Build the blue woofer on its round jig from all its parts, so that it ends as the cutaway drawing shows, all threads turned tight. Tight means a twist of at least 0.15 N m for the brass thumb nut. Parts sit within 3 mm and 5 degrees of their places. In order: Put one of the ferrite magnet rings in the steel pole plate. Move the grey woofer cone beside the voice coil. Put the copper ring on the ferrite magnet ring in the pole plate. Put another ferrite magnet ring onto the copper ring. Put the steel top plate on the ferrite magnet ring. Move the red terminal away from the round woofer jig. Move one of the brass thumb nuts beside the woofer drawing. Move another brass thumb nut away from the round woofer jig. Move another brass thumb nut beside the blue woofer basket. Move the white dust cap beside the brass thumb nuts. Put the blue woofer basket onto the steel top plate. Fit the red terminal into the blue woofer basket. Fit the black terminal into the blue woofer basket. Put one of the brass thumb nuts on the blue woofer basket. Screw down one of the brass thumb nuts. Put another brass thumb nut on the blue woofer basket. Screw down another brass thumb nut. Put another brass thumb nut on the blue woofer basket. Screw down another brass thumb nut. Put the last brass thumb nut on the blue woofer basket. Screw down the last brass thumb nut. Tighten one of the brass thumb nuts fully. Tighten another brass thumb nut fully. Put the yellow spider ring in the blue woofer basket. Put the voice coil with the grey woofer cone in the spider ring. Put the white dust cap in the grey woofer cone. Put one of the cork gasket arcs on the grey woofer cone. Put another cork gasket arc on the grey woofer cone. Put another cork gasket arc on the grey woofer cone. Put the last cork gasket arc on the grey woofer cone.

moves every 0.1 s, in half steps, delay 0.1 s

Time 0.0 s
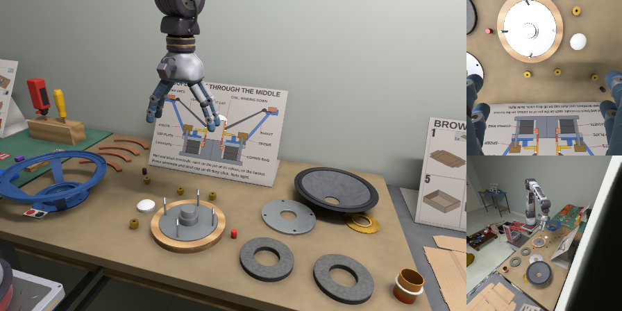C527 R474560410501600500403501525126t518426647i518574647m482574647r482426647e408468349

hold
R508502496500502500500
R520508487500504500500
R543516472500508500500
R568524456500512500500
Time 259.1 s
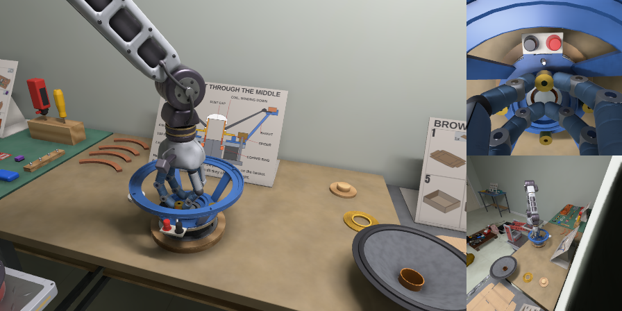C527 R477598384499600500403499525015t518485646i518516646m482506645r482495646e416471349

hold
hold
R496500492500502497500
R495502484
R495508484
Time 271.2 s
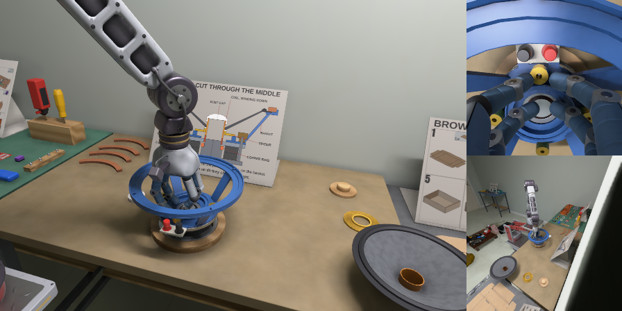C527 R474600381501600500403501525015t518482648i518513646m482513647r482486647e415471348

R525504514t500503499
R517500538t500501500
R498500536t500499500i500495499
R481502516i500494499
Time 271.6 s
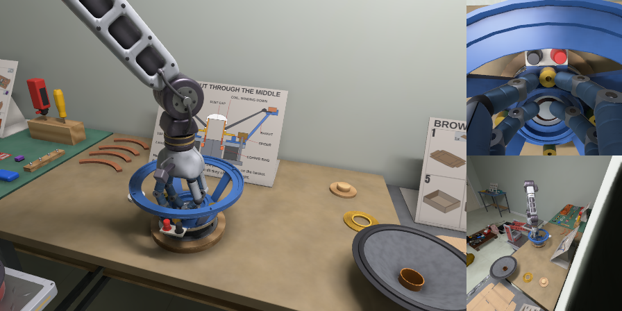C527 R477600382500600500403500525015t518487646i518519647m482513647r482486647e418472350

R475500486
R485500466i500499500
R502502464t501502500i500501500
R519504482i500501500
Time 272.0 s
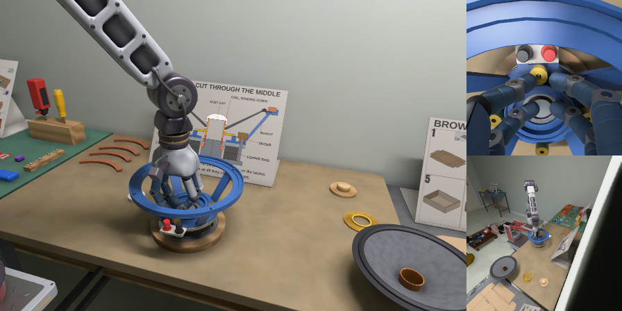C527 R474600381501600500403501525012t518485646i518513646m482513647r482486647e415471348

R523504510
R514498531
R507500530i500496499
Ri500494499
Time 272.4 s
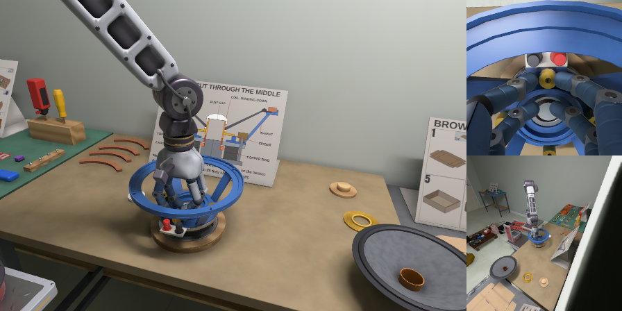C527 R477600381500600500403500525016t519486646i518518647m482513647r482486647e417471349

hold
Ri500496499
R499500502i500495499
R491502506
R481502506
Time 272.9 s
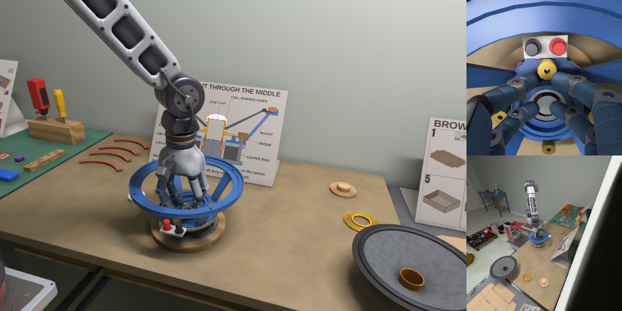C527 R477600383501600500403501526013t519486647i518515647m482513647r482486647e418472350

R480500487
R485500466i500501500
R501502466i500502501
R520504483t500501500i500503501
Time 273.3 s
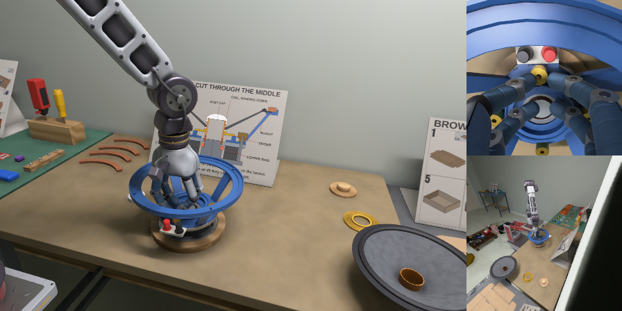C527 R474600381501600500403501525010t518486646i518511646m482513647r482486647e415470348

R526504512
R516500535
R498502536i500496499
R480506517i500496499
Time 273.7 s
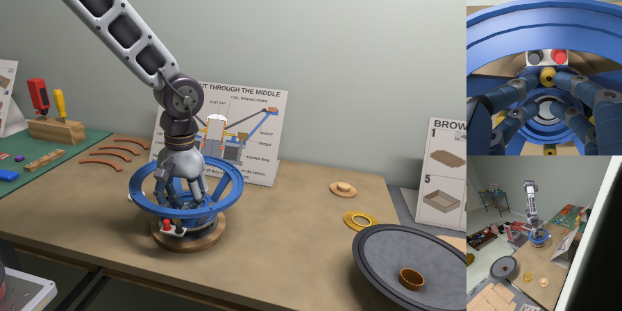C527 R477600382500600500403500525015t518486646i518517647m482513647r482486647e418471349

R474502488
R484500465
R502502464i500501500
R520504483t501501500i500501500
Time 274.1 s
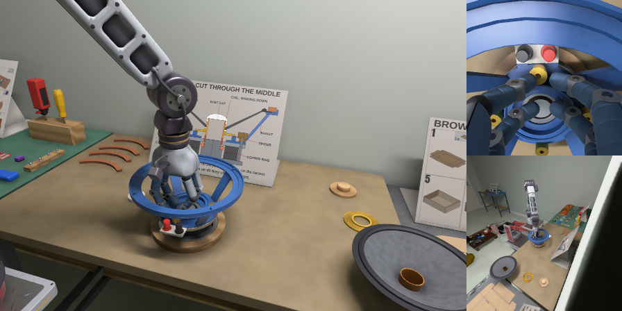C527 R474600381501600500403501525012t517485646i518514646m482513647r482486647e415470348

R526504512
R516500535i500499500
R498502536
R480504517i500495500
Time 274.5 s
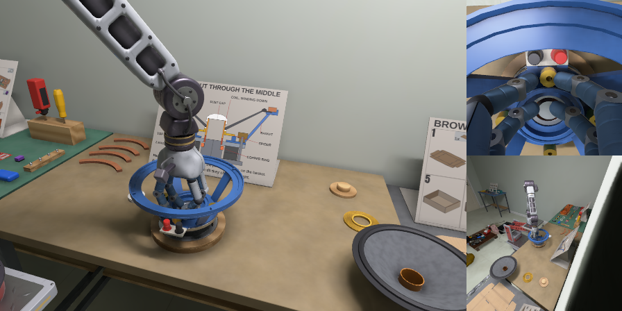C527 R477600382500600500403500525015t518486646i518518647m482513647r482486647e418472350

R475500486i500498500
R484498465
R502502464
R520504483i500501500
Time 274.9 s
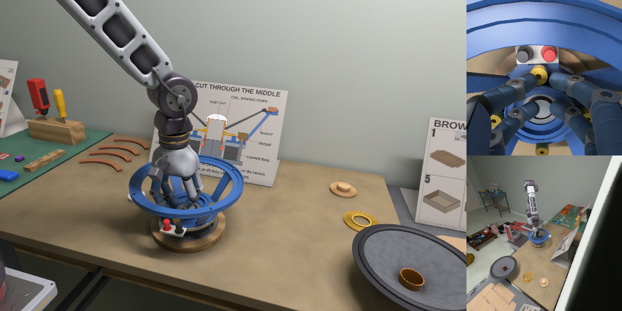C527 R474600381501600500403501525012t518485646i518513647m482513647r482486647e415471348

R525504514
R516498535
R498502536i500496499
R481504518i500495499
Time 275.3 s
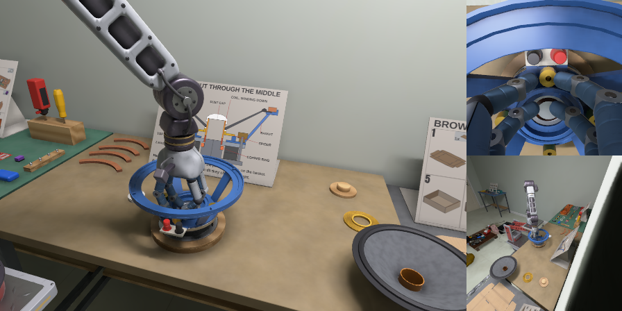C527 R477600382500600500403500525016t518486646i518518647m482513647r482486647e418472350

R475500486
R485498464i500499500
R502502464
R519504484
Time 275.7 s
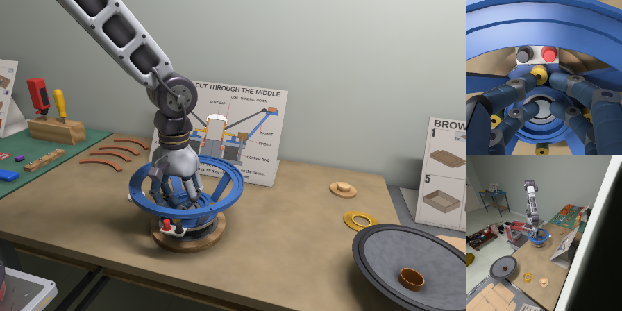C527 R474600380501600500403501525012t518486646i518513646m482513647r482486647e415470348

R525502514
R516498535
R498502536
R480504517
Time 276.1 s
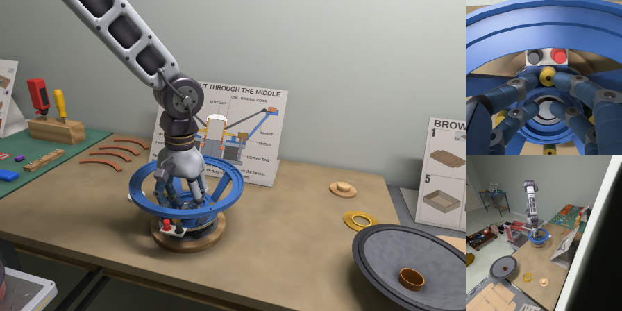C527 R477600382500600500403500525014t518486646i518517647m482513647r482486647e418472350

R475500486
R485500464
R504502465
R520504483
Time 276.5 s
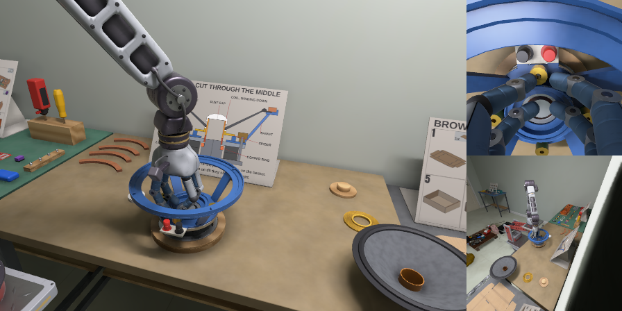C527 R474600381501600500403501525012t518485646i518514647m482513647r482486647e415471348

R525504514
R516500535
R498502536
R481504518
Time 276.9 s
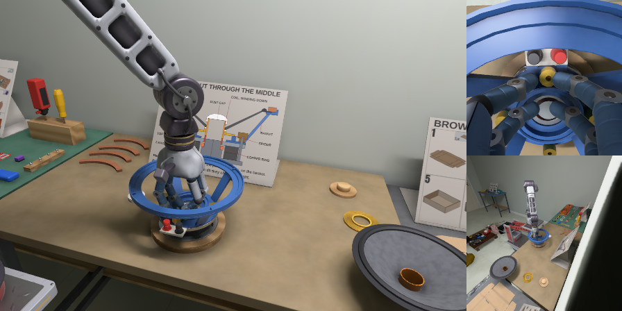C527 R477600382500600500403500525014t518486646i518516647m482513647r482486647e418472350

R475500486
R484500465
R502502464
R519504482
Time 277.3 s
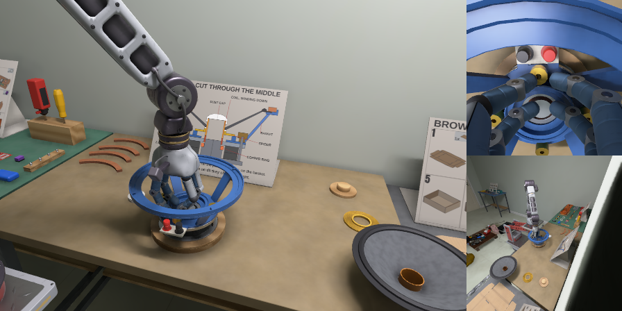C527 R474600381501600500403501525012t518486646i518514647m482513647r482486647e415471348

R523504510
R513500530
R508500529
R505504514
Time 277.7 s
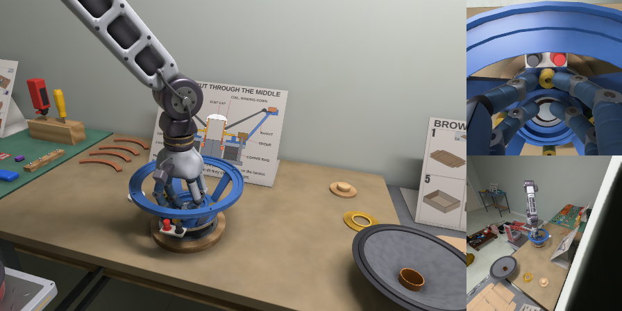C527 R477600381500600500403500525014t518486646i518516647m482513647r482486647e417471349

hold
Ri500497500
R498502499503498500500t500498500i500499500m500502500r500498500
R492500494508492496500t500495500i500503500m500506500r500494500
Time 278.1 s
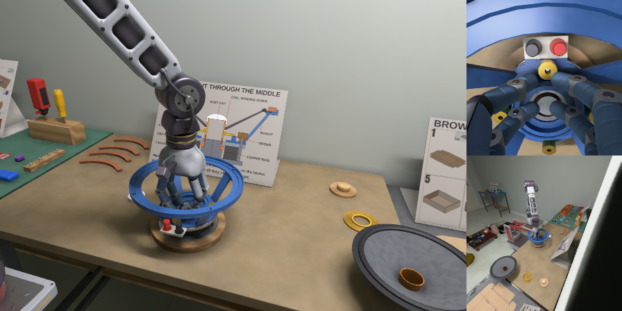C527 R477600383500600500403500525013t518486646i518515647m482513647r482486647e418472350

R487500488515486496500t500494500i500505500m500506500r500494500
R487502488521480496500i500506500
R493504492522476497500
R495506496518478496500i500501500
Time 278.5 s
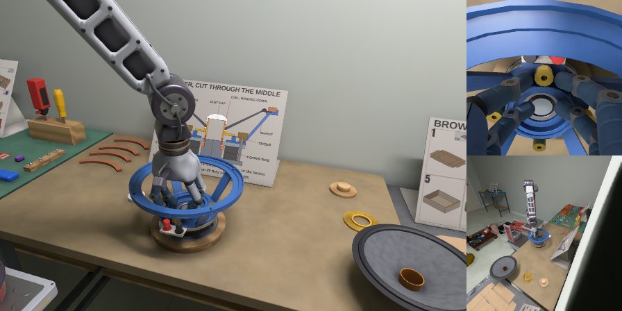C527 R475601381502599511401500515024t518480646i518520647m482519647r482481647e415470347

R498510499512482497500
R498508499506488499500
hold
hold
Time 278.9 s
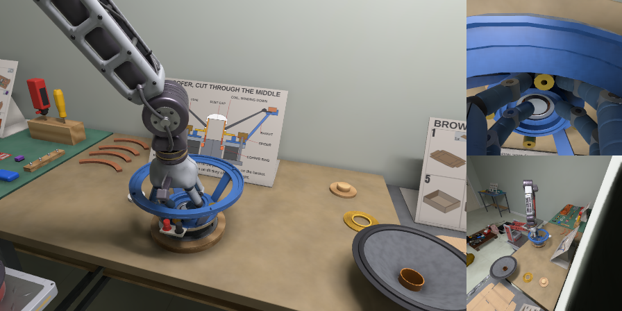C527 R475602381501598519400501503024t518480646i518520647m482520647r482480647e416470345

hold
Rt500503500i500497500m500496500r500504500
Rt500505500i500495500m500494500r500506500
Ri500495500
Ri500495500m500494500r500506500
Rt500499500i500500499m500494500r500506500
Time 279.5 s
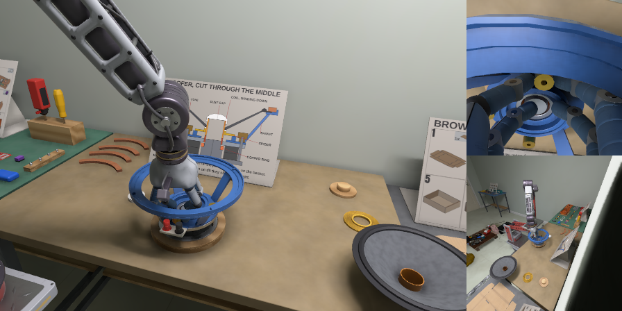C527 R475602381501598519400501503018t518483647i518518647m482515647r482485647e416470345

Rm500494500r500506500
Rm500494500r500506500
Rm500494500r500506500
Rt500514495i500482493m500483491r500517491
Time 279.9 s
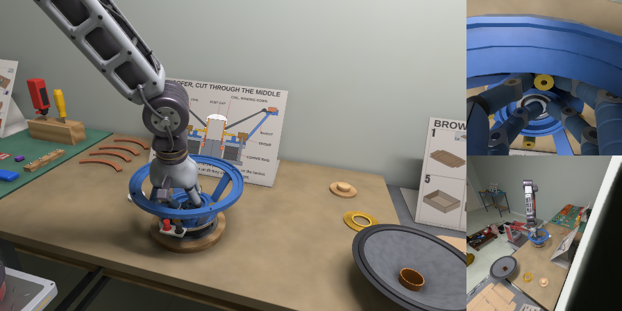C527 R475602381501598519400501503020t518482647i518518646m482508647r482491647e416470345

Rt500527487i500464481m500467477r500533477
Rt500535479i500454469m500457463r500543463
R500500500r500541465
Rr500541465
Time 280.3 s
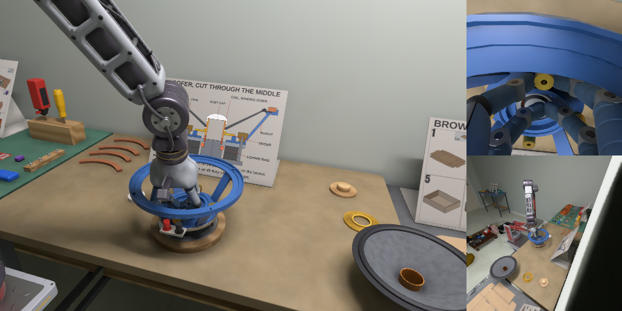C527 R475602381501598519400501503014t518485646i518515645m482505645r482495645e416470345

Rm500459465
Rr500541466
R501498498500508500500
R502498497500524500500
R504500498500534500500
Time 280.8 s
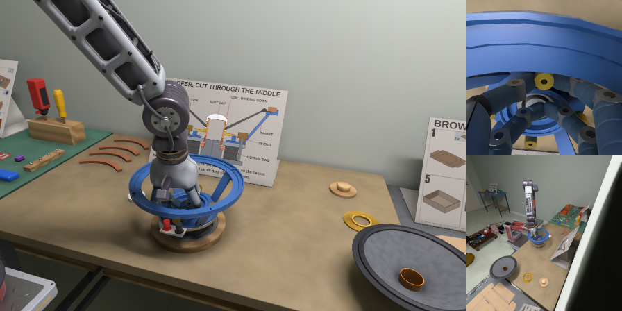C527 R475602381502598519400501507013t518486646i518515645m482504645r482495645e416470345

R504500498500538500500
R504498498500540500500
R504498498500540500500
R501498498500532500500
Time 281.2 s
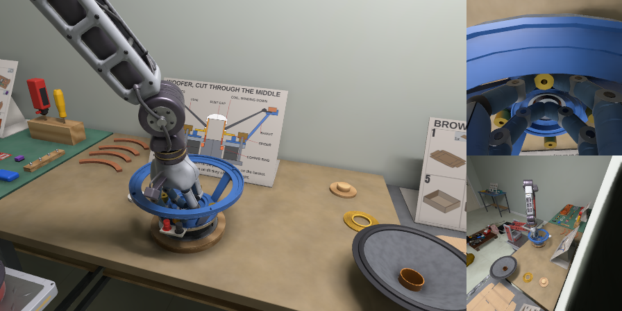C527 R476602381507598518406501534013t518486646i518515645m482504645r482495645e415470345

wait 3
R498500499t501518492i500475488m500476486r500524486
Rt500501500i500499500m500499500r500501500
R498498499500496500500t500499500i500500501m500501500r500499500
R497498500500486500500i500500499
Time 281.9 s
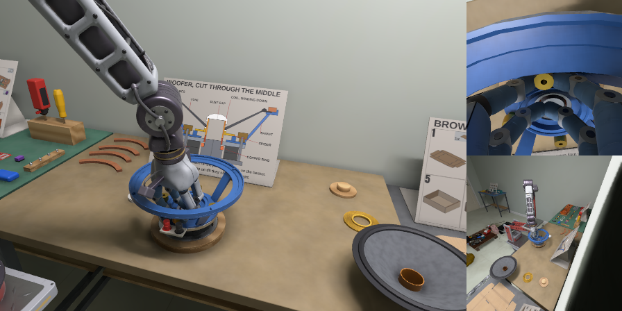C527 R476602381509598517410501543015t518485646i518515646m482505646r482495646e414470345

R496500502500470500500t500500499i500500499r500500499
R494500501500456500500i500500499m500500499
R494500501500450500500t500497500i500504500m500504500r500496500
R494500501500454500500t501494500i500506500m500509500r500491500
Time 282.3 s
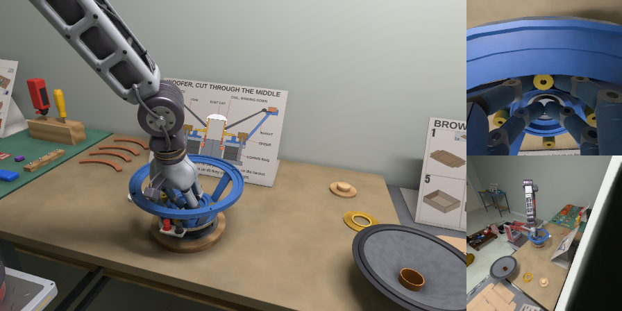C527 R475602381506598519403501525019t517482646i518517646m482507646r482493646e415470345

R496502499500472500500i500506501m500511501r500489501
R498500499t501498500i500503501m500509501r500491501
Rt500501501i500500501
Rt500503500m500503500
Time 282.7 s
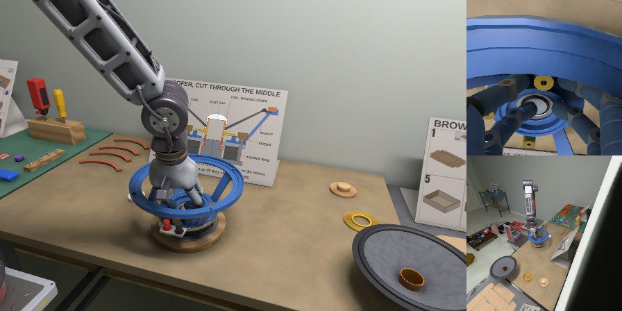C527 R475602381502598519400501504030t518477646i518523646m482517646r482483646e416470345

Rt500501500m500498500r500502500
Rt500503500i500495500m500495500r500505500
Rt500505500i500495500
Ri500495500m500495500r500505500
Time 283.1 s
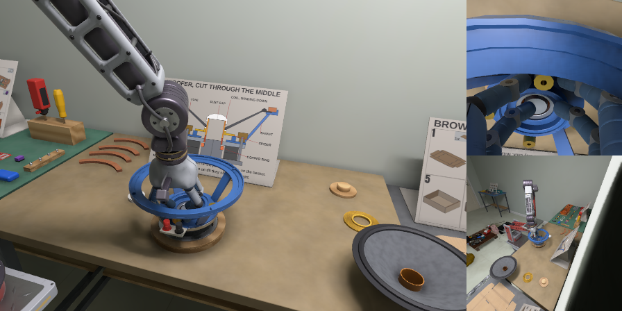C527 R475602381502598519400501504026t518479647i518521647m482517647r482483647e416470345

Rt500505500i500495500m500495500r500505500
Rt500500499i500495500m500495500r500505500
Rt500499500i500499500m500495500r500505500
Rm500495500r500505500
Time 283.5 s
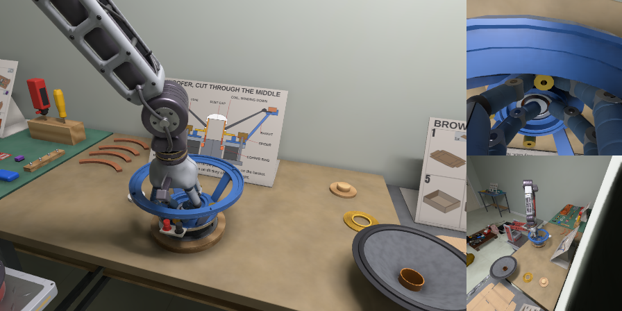C527 R475602381502598519400501504018t518483647i518517647m482511647r482489647e416470345

Ri500500499m500495500r500505500
Rt500507498i500488496m500491496r500509496
Rt500520491i500470485m500474484r500526484
Rt500531482i500456471m500461469r500539469
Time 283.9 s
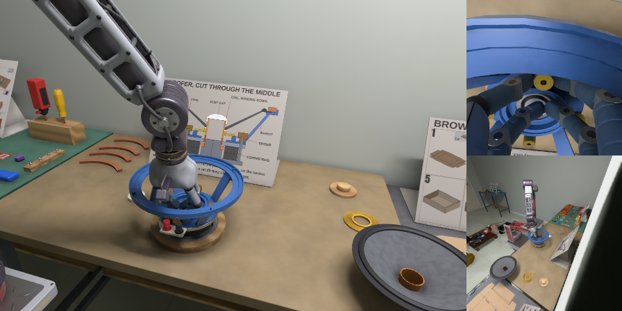C527 R474602381502598519400501504017t518483647i518516647m482506647r482494647e416470345

Rt500533480i500454466m500459465r500541465
Ri500454466m500459466r500541466
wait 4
R501498498
hold
hold
R503498500500514500500
R506498499500530500500
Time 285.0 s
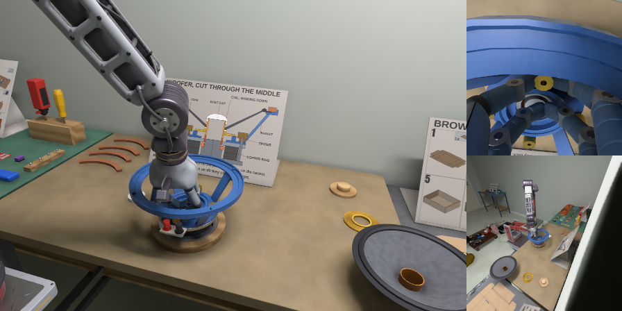C527 R475602381501598519400501504013t518485646i518514646m482505645r482496645e416470345

R506498499500538500500
R506498499498538499500
R506498499498538499500
R506498499500536500500
